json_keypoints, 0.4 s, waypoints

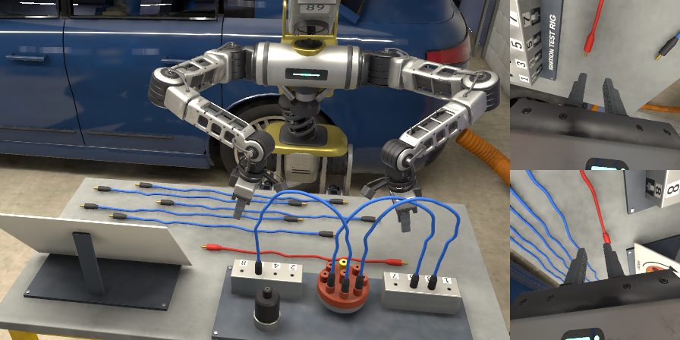R 443 -148 131, -3 -25 -97, 99 -11 0, 28. L 439 270 126, -3 22 -97, -99 -12 0, 28. Base. Camera 1454 17 970, -81 -10 -57, -12 99 0
{"right": {"points": [446.9, -118.5, 247.0, 419.4, -145.4, 130.8, 467.4, -150.9, 130.8]}, "left": {"points": [441.9, 243.0, 242.9, 414.8, 266.8, 125.9, 462.7, 272.7, 126.0]}, "base": [0.0, 0.0, 0.000]}

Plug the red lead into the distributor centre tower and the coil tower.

{"right": {"points": [453.8, -132.3, 173.1, 429.6, -207.8, 79.9, 477.9, -208.0, 79.9]}, "left": {"points": [452.5, 183.0, 173.4, 429.0, 257.9, 79.5, 477.2, 257.5, 79.5]}, "base": [0.1, 0.0, 0.000]}
